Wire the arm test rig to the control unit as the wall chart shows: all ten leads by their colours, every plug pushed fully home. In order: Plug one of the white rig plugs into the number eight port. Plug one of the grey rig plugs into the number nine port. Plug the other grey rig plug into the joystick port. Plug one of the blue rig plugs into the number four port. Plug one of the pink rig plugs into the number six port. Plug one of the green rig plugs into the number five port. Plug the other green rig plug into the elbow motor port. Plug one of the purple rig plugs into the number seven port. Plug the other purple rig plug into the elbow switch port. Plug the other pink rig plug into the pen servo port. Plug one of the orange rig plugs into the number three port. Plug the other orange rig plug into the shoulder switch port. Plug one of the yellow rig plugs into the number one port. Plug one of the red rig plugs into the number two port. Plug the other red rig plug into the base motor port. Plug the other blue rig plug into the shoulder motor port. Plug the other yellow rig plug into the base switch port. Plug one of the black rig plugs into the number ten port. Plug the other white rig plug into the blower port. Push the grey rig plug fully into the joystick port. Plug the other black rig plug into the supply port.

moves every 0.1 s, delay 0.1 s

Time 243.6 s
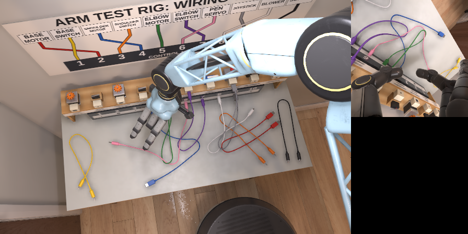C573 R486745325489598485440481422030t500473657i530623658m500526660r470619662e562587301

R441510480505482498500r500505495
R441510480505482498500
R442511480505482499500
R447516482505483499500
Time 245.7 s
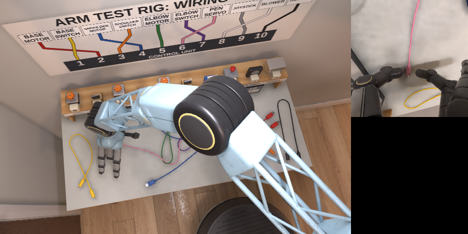C573 R443780311499600494482494402025t500474658i530624657m500523660r470620661e518627291

R499512501
R500510501t500499500m500498499r500505496
R500505500t500503498i500496503m500492496r500502498
Rt500501500i500501500m500499500r500504496
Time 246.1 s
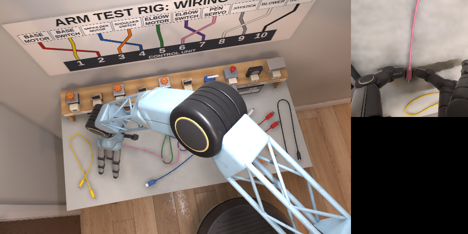C573 R442786311499600494481494402018t500478657i530624657m500519660r470620661e517632291

Rt500501500i500500501m500497499r500503497
Rt500505498i500495504m500493497r500500499
R500501500t500509496i500493506m500485493r500497502
Rt500512494i500491507m500482490r500495504
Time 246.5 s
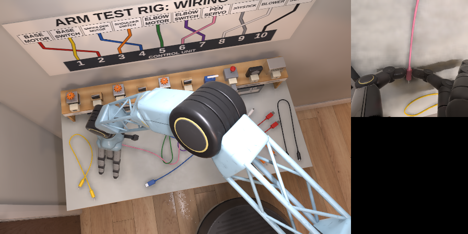C573 R442787311498600494481494402010t500480656i530623659m500514658r470618662e517632291

Rt500511495i500494504r500496503
Rt500512495i500496503m500483490r500497502
Ri500498502m500482490r500497502
R501500501t500512495m500481489r500498501
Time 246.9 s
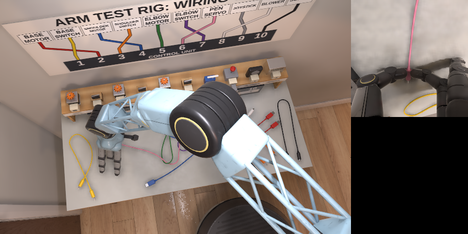C573 R442787311498600494481493402005t500483656i530610669m500511658r470611669e517632291

R501498501i500498501m500480488
R500494501
R500486501i500497502m500480487r500501500
R500482500i500495503
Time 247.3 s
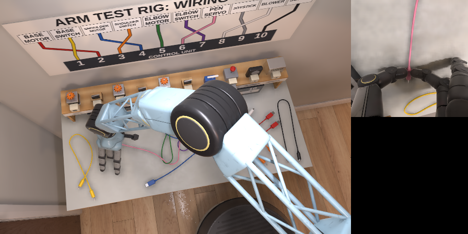C573 R442785311498600494481493402004t500484657i530608670m500512659r470605672e517631291

R500487499
Ri500498501r500500499
Ri500498501m500480486r500498501
Ri500498501r500496502
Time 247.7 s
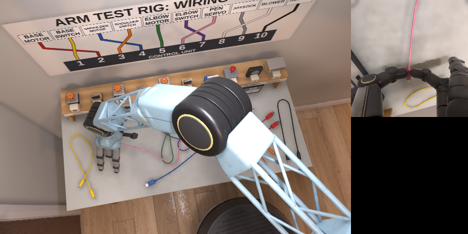C573 R442780311498600494481494402004t500484657i530604673m500512659r470607671e518627291

R501497500i500497501r500494503
R501484500
R502468498i500497501r500495502
R509456489500503500500i500496502r500495502
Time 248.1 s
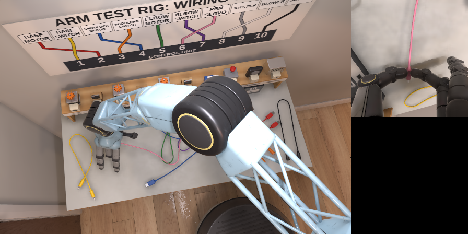C573 R442778311498600494481494402004t500484657i530600674m500512659r470601674e518624290

R518453479500507500500i500495502r500495502
R530466466499511499500
R542482457499515499500e506451478
R552491459499516499500e506455477
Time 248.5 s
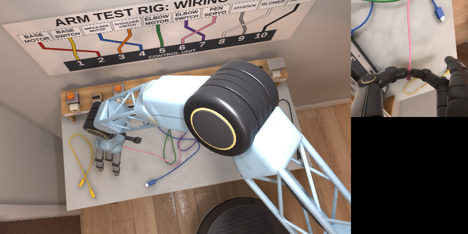C573 R449760302497600495471494404004t500484657i530595676m500512659r470596676e523603286

R558491467499516499500e511459482
R563489478499514499500e518463489
R566487488499513499500e524466495
R567485496499513499500
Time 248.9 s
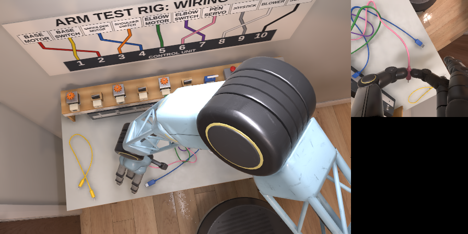C573 R474756288496600495450494414004t500484657i530595676m500512659r470595676e527584277

R567484502500512499500
R566485512500513499500
R562486522499514499500
R557487533499514499500
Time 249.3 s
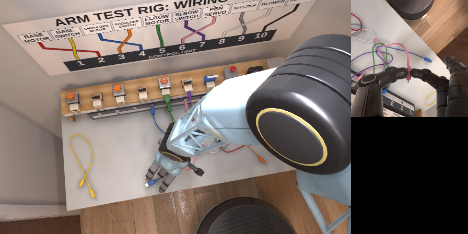C573 R503749288495600497434494425004t500484657i530595676m500512659r470595676e541571277

R552489540499513500500t500511494m500479485
R540491540497512502500e550497524
R528494537496511504500e546502523
R523496535496510505500e543505521
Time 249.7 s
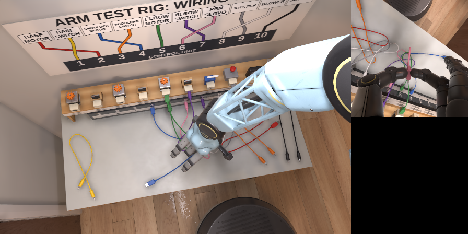C573 R525744304493600496420492440004t500484657i530595676m500512659r470595676e563567286

R515499531495508507500e544509523
R507501528494508509500e545515525
R503503527494508510500e545519525
R501503526494507510500e545521524
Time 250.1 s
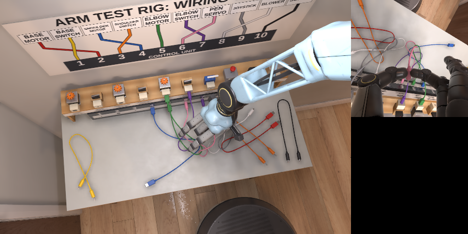C573 R531743318482598490414479453004t500484657i530595676m500512659r470595676e581571296

R503504528495509510500e542522521
R510508534497513508500e538522518
R514511536498515505500e532520515
R512512534499514503500e521518512
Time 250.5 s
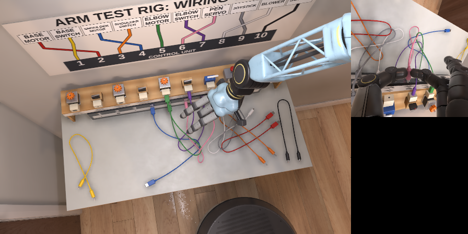C573 R533746331468594487412465468004t500484657i530595676m500512659r470595676e598579305

R509512529500511501500e510515509
R503510522501506500500e502511507
R500507515e499509506
R499504507t500510495m500479484e499505503
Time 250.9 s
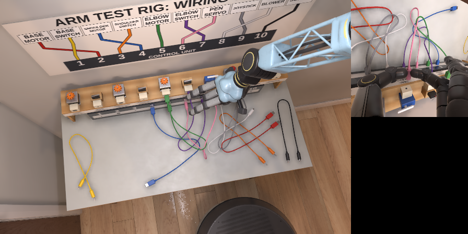C573 R537750344464593491409463483004t500484657i530595676m500512659r470595676e603586309

Re500501500
hold
hold
R500500501500501500500
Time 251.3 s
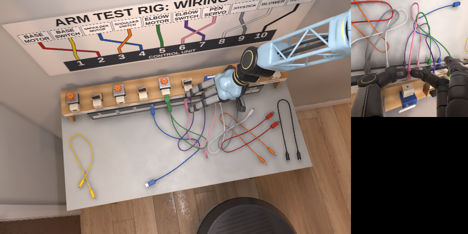C573 R537751345464593492409463483005t500484657i530595676m500511659r470595676e603588310

R500500503
R500499504
R500499505
R500500505501501501500
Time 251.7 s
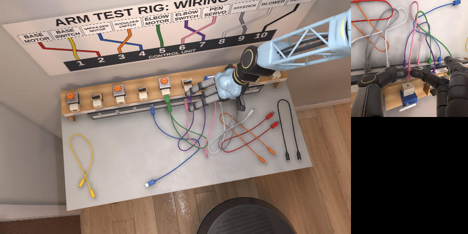C573 R537751347464593492409463483005t500484657i530595676m500511659r470595676e603588310

R500500505
R500500504
R499502504
R498503503
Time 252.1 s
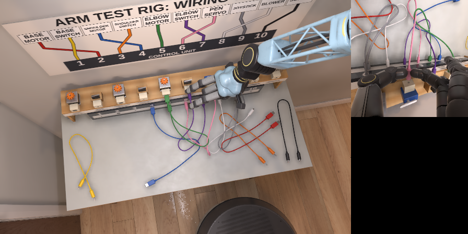C573 R537751349463593493409462484005t500484657i530595676m500511659r470595676e604588310

R498503503
R498503503
R499501504
R500499504
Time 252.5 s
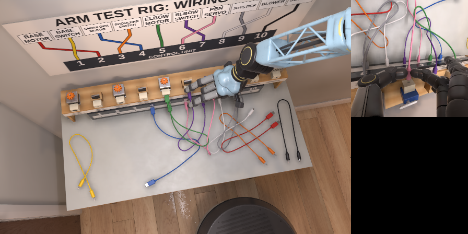C573 R536753350463593493409462484005t500484657i530595676m500512659r470595676e603590311

hold
R500500502t500510496m500478483
hold
hold
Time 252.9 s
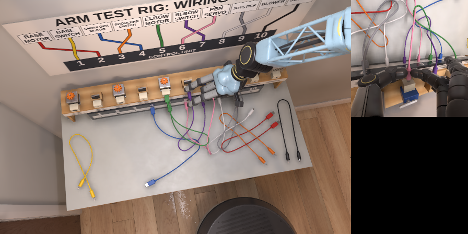C573 R536753351463593493409462484005t500484657i530595676m500511659r470595676e603590311

hold
R500500503
R499500505
R499500506
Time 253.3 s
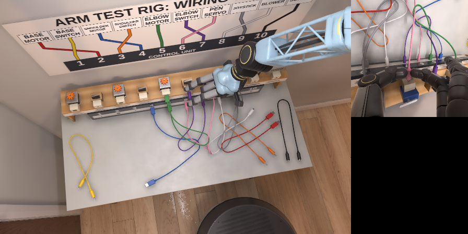C573 R536753351463593493409462484005t500484657i530595676m500511659r470595676e603590311

R499500507
R499500508
R499500508
R499500508
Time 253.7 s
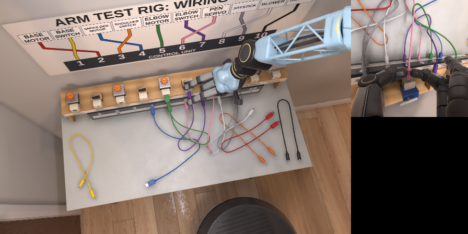C573 R536752353463593493409462484005t500483657i530595676m500511659r470595676e602591312

R499500508
R499500510
R499500511t500512493m500481488
hold
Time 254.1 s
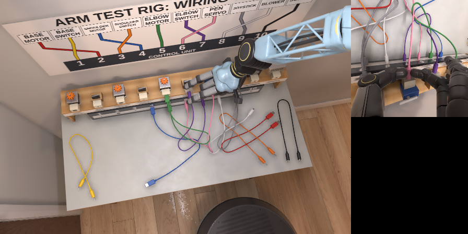C573 R535752354463593493409462484005t500484657i530595676m500511659r470595676e602591312

hold
hold
R499500504t500507496m500488493
R500499501t500501499m500497499
R500499500t500499500m500501500
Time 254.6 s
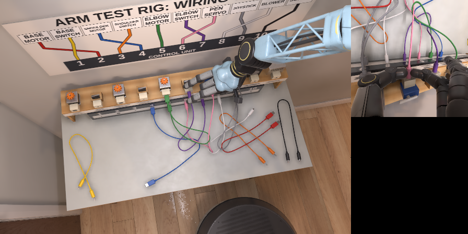C573 R535752354463593493409462484005t500484657i530595676m500512659r470595676e602591312

R501498498m500499500
R505491496500501500500m500500499
R509483493500503500500t500499500m500501500e504481490
R512483487500511499500t500496500i500507497m500505500r500507497
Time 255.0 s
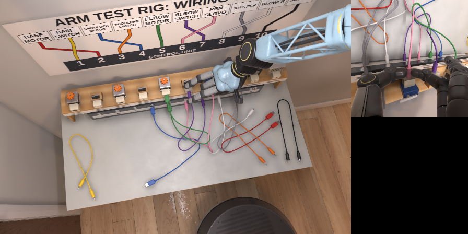C573 R536751353463593494409462485006t500483657i530595676m500512659r470595676e603589311

R513487481501520498500t500493501i500518490m500509501r500518490
R515490477502528497500t500490501i500520489m500511501r500520488
R518491474502534497500i500517488m500509501r500518488
R520493471501536496500i500512490m500505500r500513491
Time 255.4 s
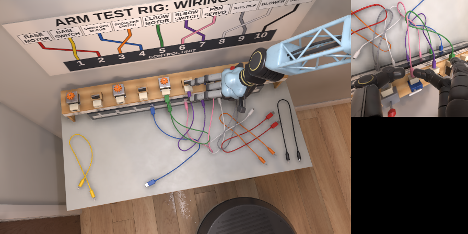C573 R542744346465594506407465510020t500477658i530611668m500520660r470610668e604578304

R520496471501537495500t500498500i500509493r500508493
R520500473501537495500
R521504474500536495500i500503498r500503497e479492491
R522507475499536495500e477496494
